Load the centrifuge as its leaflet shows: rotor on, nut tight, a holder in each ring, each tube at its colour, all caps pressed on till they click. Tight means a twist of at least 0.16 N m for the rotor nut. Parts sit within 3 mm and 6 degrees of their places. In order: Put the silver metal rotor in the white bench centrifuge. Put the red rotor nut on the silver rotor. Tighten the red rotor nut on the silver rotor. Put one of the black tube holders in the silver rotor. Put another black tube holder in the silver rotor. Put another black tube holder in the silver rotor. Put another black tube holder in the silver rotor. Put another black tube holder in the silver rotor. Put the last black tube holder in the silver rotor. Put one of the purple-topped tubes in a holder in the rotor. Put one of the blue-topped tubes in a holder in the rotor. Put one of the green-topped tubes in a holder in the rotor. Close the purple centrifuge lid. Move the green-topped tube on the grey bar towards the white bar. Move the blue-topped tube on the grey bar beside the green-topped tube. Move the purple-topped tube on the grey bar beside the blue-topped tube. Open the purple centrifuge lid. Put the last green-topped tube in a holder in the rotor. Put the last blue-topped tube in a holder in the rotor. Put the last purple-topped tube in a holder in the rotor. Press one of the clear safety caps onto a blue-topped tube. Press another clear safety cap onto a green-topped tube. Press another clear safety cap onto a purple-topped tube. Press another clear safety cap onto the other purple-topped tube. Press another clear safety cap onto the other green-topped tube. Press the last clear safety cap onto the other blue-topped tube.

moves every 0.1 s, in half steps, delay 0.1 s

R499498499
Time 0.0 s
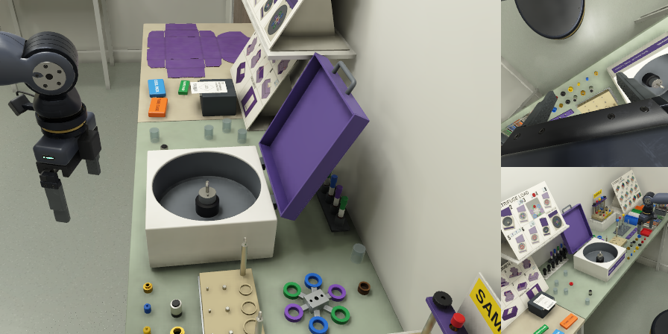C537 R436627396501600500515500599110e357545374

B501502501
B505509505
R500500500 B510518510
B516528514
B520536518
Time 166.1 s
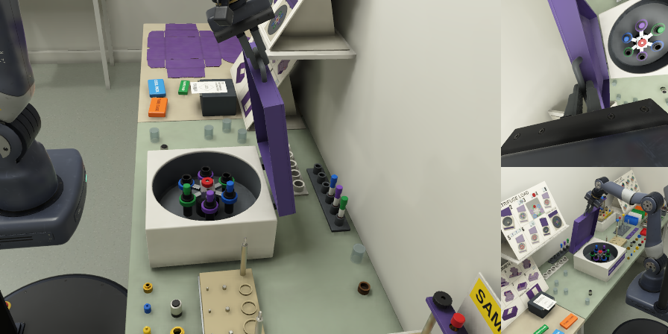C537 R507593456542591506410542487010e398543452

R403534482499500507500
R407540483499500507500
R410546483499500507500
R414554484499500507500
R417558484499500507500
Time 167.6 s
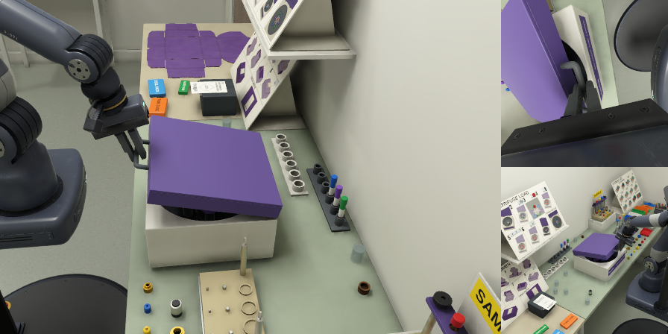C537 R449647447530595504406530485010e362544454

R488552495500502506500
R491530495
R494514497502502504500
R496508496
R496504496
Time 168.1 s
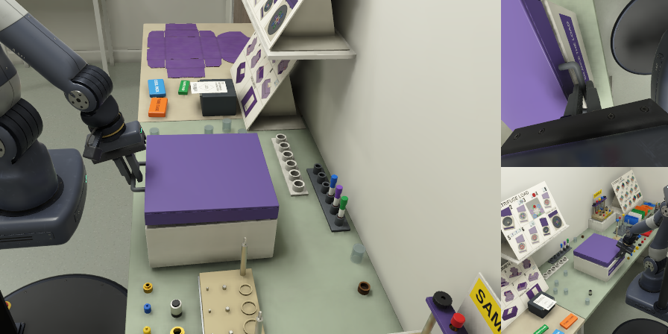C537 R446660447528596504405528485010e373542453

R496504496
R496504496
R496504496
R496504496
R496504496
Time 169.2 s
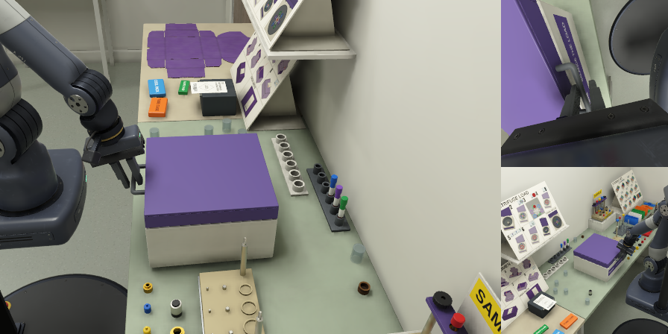C537 R445662446527596504405527486019e374542453

R496490499
R494484497
R491476498
R490468496
R487466496
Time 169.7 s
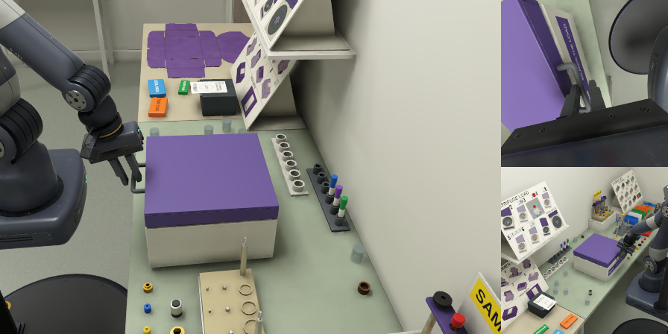C537 R445659446527596504405527486019e370542453

R487470496
R491480498
hold
hold
hold
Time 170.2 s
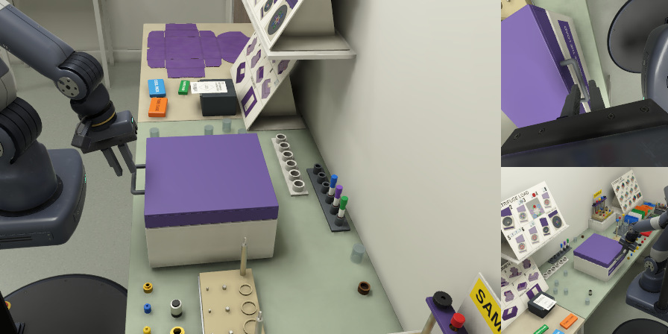C537 R442653446526596504405527486018e362544455

hold
hold
R503500500
R506500500
hold
hold
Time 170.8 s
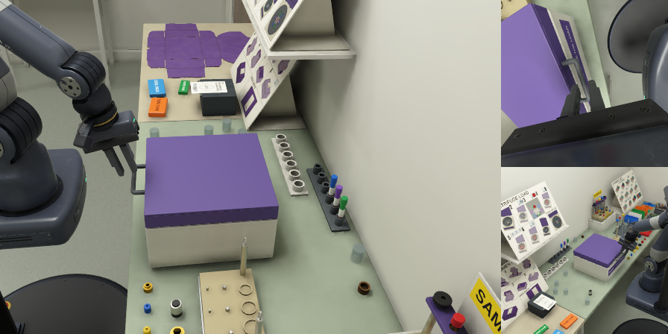C537 R443653446526596504405526486018e363543455

hold
R501486499501500501500
R511474497503502500510
R539468495506506503500
R573470494506510505500
R602480492509514508500
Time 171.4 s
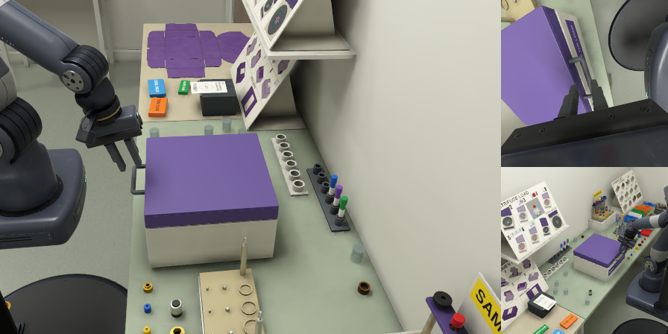C537 R447648445526597505404526489028e364543455

R614492493512518508500
R619498492513520506500
R617498493516522506500
R617498493517522505500
R619498492517522505500
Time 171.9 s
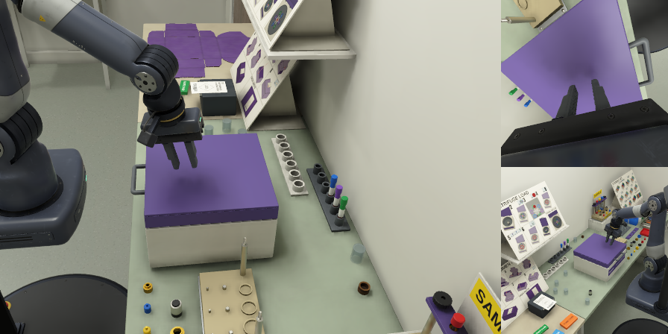C537 R477646443520597513402519508028e396543449

R620498493519524503500
R621498494520526502500
R620498493518524501500
R620498493520524499500
R620502496520524499500
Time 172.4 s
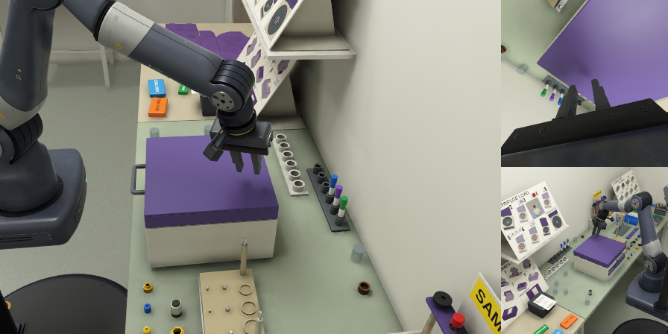C537 R511646441520595525406511532028e424553443

R622506497518524498500
R619516503517522496500
R615526510517520496500
R607544519517518496500
R596556525514516497500
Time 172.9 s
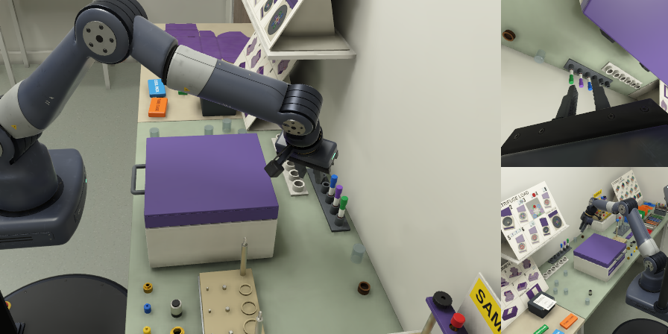C537 R543650442526589536415504553028e448573438

R572562531511512497500
R552560532508508497500
R529544524506506497500
R515528516503504497500
R505510507
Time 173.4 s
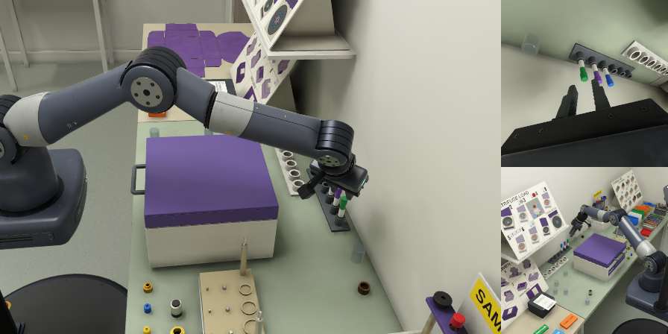C537 R561666449531585542421499561028e462594438

hold
hold
hold
hold
R496496502
R493496502
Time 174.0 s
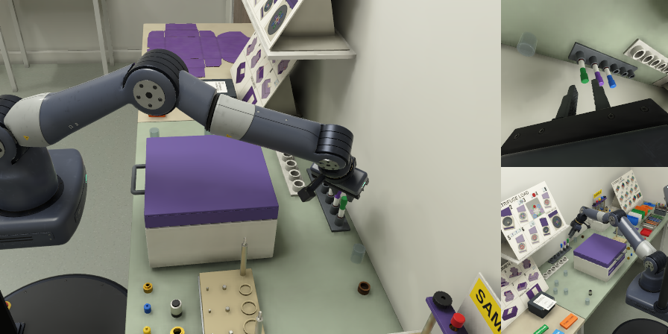C537 R562667450533585542421500562028e462595439

hold
hold
hold
R501502501
R506508505
R509518511
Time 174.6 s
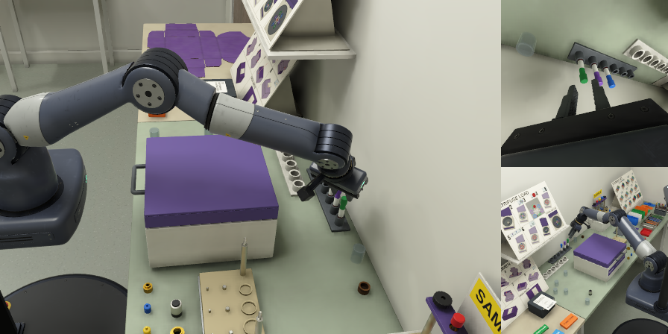C537 R562668450533585542421500562028e462595439

R513524515
R512528514
R510524512
R505516510
R502510507
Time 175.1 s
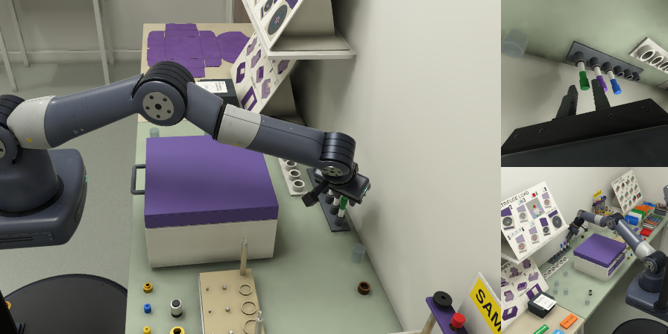C537 R566674454533585542421500562028e465602440

hold
hold
hold
R499498499499500499482
hold
R497498500500500500500
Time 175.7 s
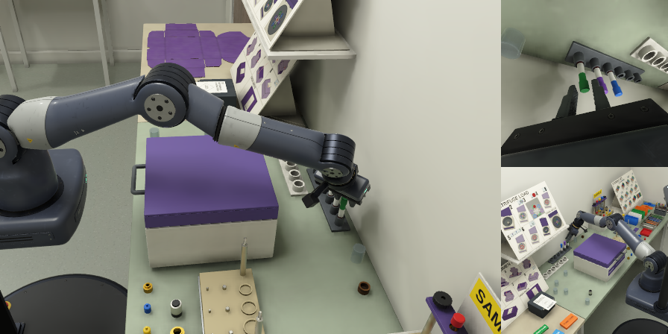C537 R566675454533585542421500562028e466603441

hold
hold
hold
hold
hold
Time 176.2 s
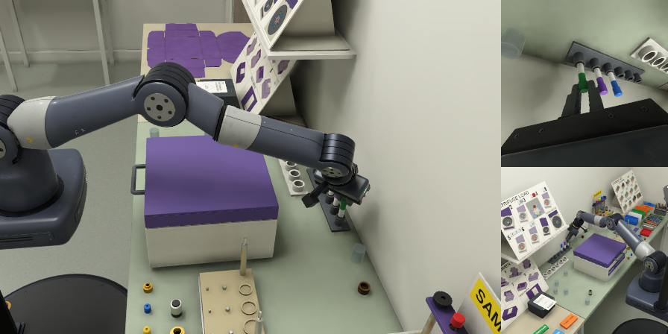C537 R566675454533585542421500562015e466602441

hold
R500498500500500500495
hold
hold
R497498500
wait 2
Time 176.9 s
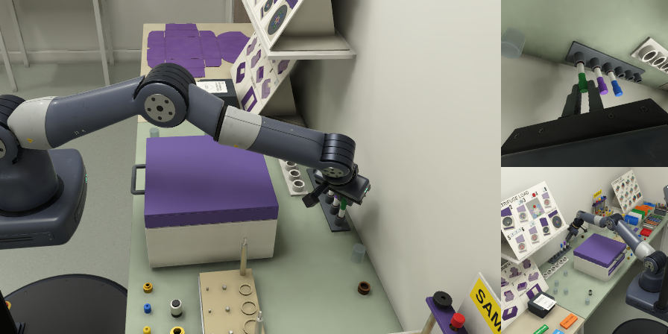C537 R566675454533585542421500562015e466603441

R499484499
R499464499
R497436500
R492412503
R478398512
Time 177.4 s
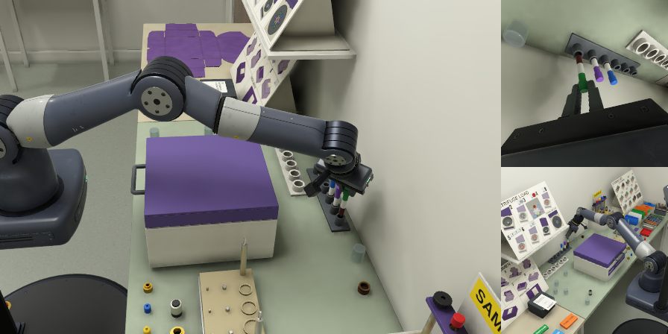C537 R566666454533585542421500562015e465600441

R461402522
R444424538
R436452552
R444484573
R459510592
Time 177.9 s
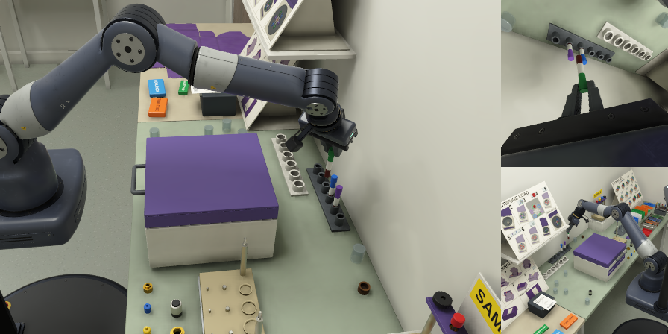C537 R554646464533585542421500562015e453578446

R478532602
R493542602
R509550600
R521552592
R529550575
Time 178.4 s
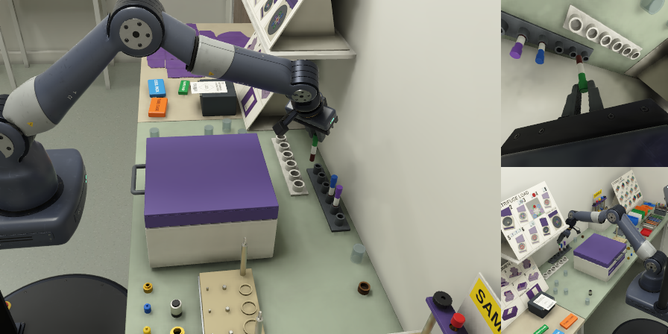C537 R551657492532585542421500562015e452577459

R531546555
R521536530
R509526514
R501510501
hold
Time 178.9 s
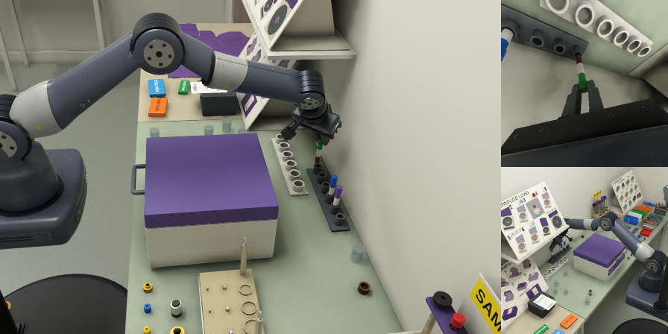C537 R557667503533585542421500562015e459589466

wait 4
R500498497
hold
hold
hold
R503502503
R507506507
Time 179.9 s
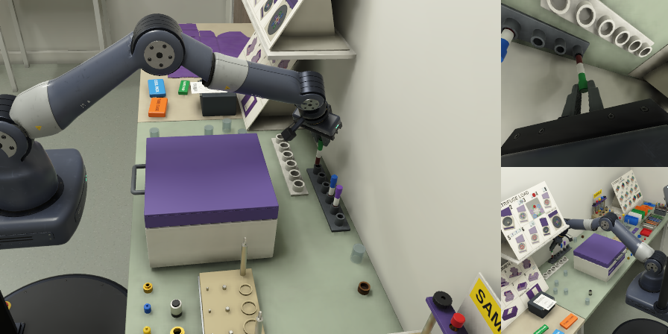C537 R558667503533585542421500562015e459589465

R504510504
R500510500
R497512500
R497512500
R499506499
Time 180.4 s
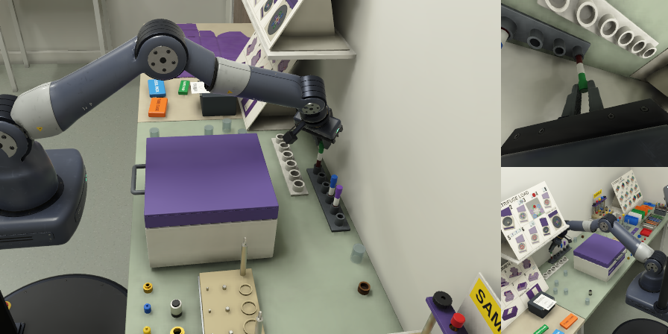C537 R559671504533585542421500562015e460592466

hold
hold
hold
R499506499
R499516499
R499518499
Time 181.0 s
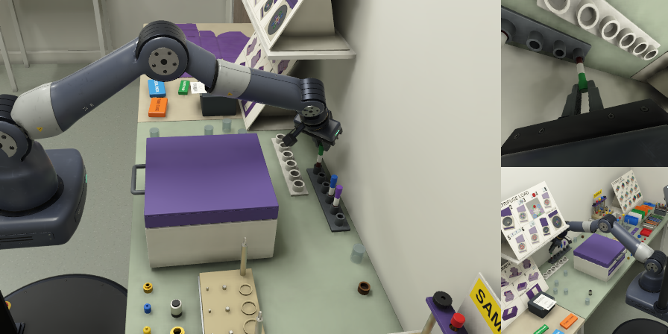C537 R559673504533585542421500562015e461593466

R499514499
R497508500
R497504500500500500510
R497502500500500500508
hold
